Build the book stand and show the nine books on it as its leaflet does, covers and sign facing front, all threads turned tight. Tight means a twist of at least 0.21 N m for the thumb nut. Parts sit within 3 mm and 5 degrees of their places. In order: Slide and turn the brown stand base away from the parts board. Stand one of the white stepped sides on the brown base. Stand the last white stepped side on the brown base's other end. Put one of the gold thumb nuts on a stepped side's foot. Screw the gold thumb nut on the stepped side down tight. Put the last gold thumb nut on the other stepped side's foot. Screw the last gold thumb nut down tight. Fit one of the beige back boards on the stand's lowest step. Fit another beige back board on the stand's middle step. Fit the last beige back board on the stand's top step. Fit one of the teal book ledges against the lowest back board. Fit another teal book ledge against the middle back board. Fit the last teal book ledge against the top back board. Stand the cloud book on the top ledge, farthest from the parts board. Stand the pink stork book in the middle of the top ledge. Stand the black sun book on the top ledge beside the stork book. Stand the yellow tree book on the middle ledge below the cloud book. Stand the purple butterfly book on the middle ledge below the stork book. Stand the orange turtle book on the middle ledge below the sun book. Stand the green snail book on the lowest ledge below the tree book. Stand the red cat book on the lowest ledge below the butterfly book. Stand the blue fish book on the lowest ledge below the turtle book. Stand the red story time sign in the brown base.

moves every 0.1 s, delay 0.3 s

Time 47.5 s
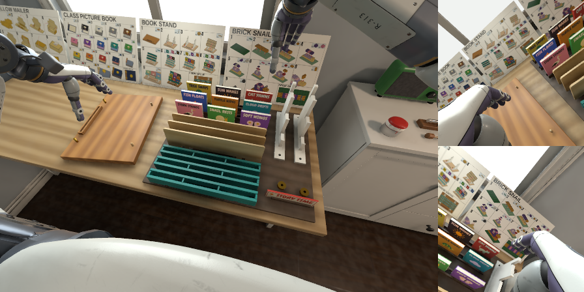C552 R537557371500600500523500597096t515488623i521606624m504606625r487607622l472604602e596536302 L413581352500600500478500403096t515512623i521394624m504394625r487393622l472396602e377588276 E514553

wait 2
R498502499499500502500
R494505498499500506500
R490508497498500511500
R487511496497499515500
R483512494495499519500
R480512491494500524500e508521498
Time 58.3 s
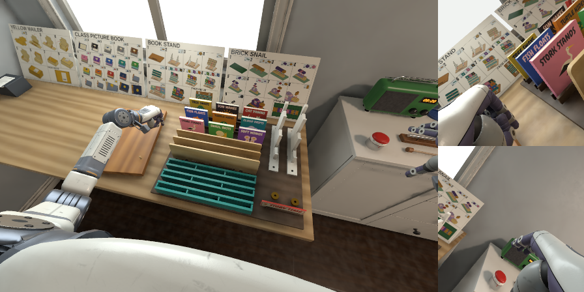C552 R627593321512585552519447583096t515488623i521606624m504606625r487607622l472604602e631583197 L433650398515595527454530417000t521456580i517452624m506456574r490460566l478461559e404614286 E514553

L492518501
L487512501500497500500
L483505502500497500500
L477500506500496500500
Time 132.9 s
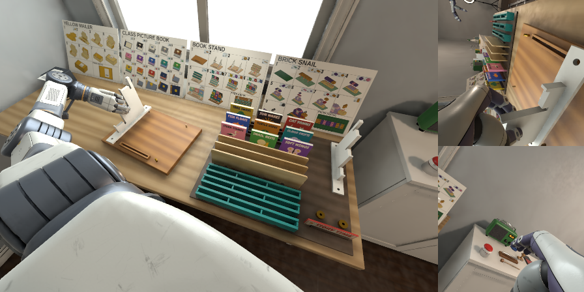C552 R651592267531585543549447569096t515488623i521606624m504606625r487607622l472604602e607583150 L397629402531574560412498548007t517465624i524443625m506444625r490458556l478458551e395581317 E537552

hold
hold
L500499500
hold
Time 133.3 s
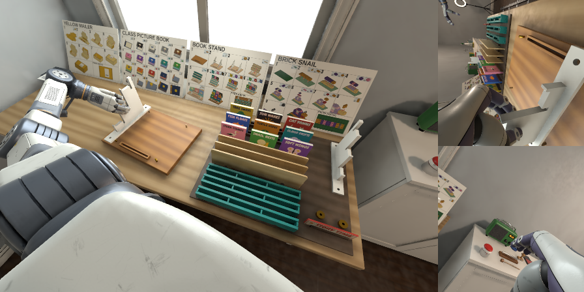C552 R651592267531585543549447569096t515488623i521606624m504606625r487607622l472604602e607583150 L397629402530574561414493550007t517465624i524443625m506444625r490458556l478458551e394581315 E537552

Lt500480493
hold
L500501500500499500500
L501503500500499499500
L501505500500499499500
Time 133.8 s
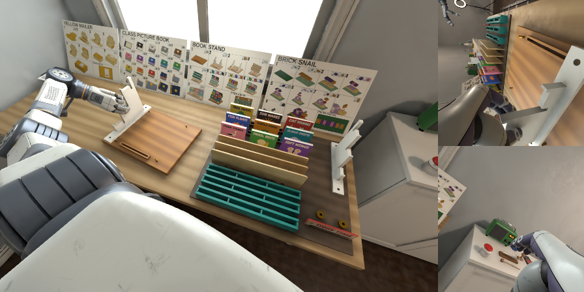C552 R651592267531585543549447569096t515488623i521606624m504606625r487607622l472604602e607583150 L397628402530574561414493551007t517465624i524443625m506444625r490458556l478458551e394581316 E537552

L501505500
L500505500
L500505500
L500504500
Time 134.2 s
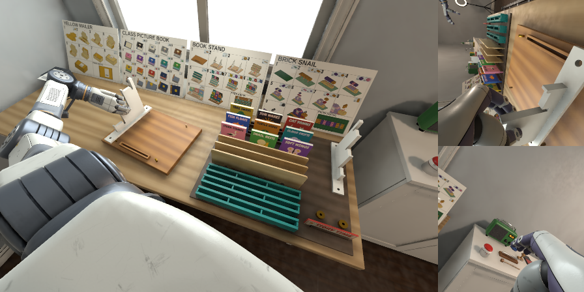C552 R651592267531585543549447569096t515488623i521606624m504606625r487607622l472604602e607583150 L397630402530574561413494550007t516465624i524443625m506444625r490458556l478458551e395582315 E537552

L500504500
L500504500
L500505499
L501503499
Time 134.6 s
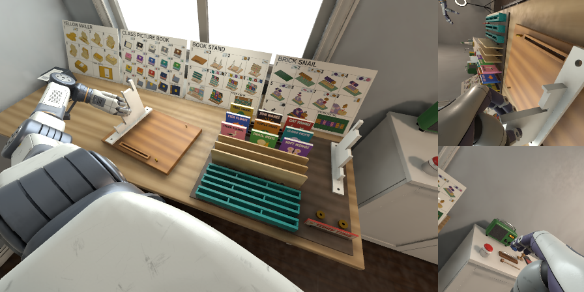C552 R651592267531585543549447569096t515488623i521606624m504606625r487607622l472604602e607583150 L397632402530574561413494549007t516465624i524443625m506444625r490458556l478458551e395582316 E537552

L502502499t500479492i498510496
L501502500
L498502501
L497502502
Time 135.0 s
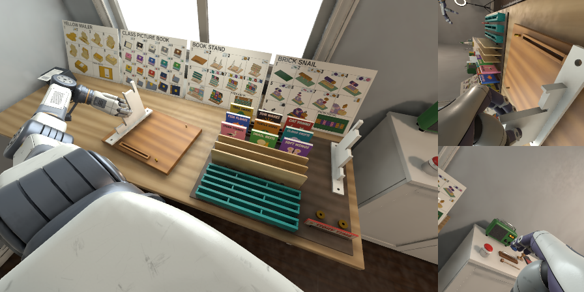C552 R651593267531585543549447569096t515488623i521606624m504606625r487607622l472604602e607583150 L397633402530573561413494549007t516465624i524443625m506444625r490458556l478458551e396583316 E537552

L497502502
L500500500
L499501500
L499502501
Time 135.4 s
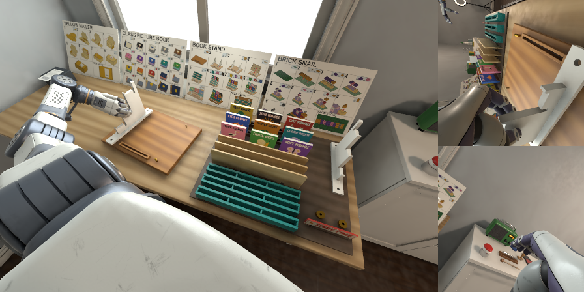C552 R651593267531585543549447569096t515488623i521606624m504606625r487607622l472604602e607583150 L397633403530573561413494549007t515465624i523443625m506443625r490458556l478458551e396583317 E537552

hold
hold
hold
hold
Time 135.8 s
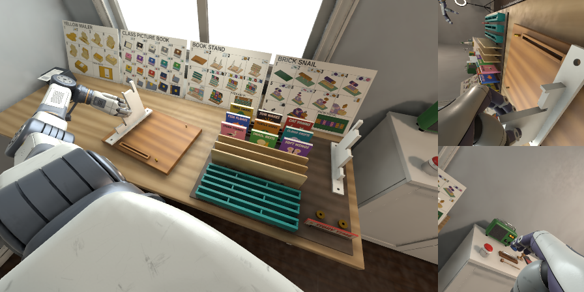C552 R651593267531585543549447569096t515488623i521606624m504606625r487607622l472604602e607583150 L396633403530573561413494549007t515465624i523443625m506443625r490458556l478458551e396583317 E537552

L499502501500499500500
L499502500501498500500
L499502500502498499500
hold
L499503500501499499500
L500505499
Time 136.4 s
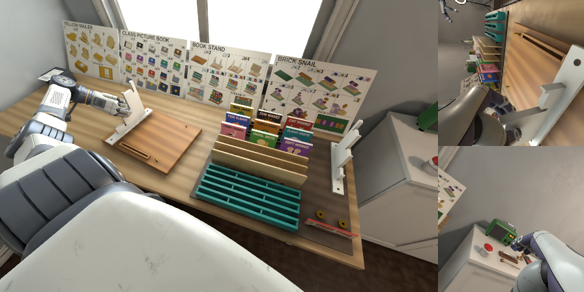C552 R651593267531585543549447569096t515488623i521606624m504606625r487607622l472604602e607583150 L396633403529573562412494548007t515465624i523443625m506443625r490458556l478458551e396583317 E537552

L501506499501499500500
L501506499
hold
L498505501
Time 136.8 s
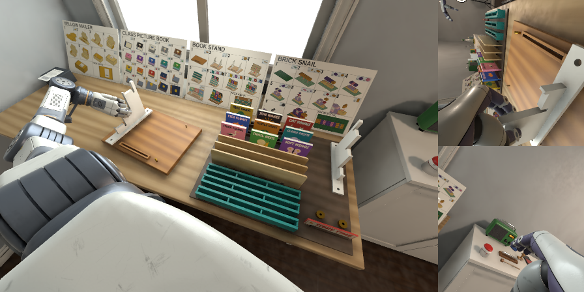C552 R651593267531585543549447569096t515488623i521606624m504606625r487607622l472604602e607583150 L396634403529572563412494547007t515465624i523443625m506443625r490458556l478458551e395584315 E537552

L497505502
L500501501500500500500
hold
hold
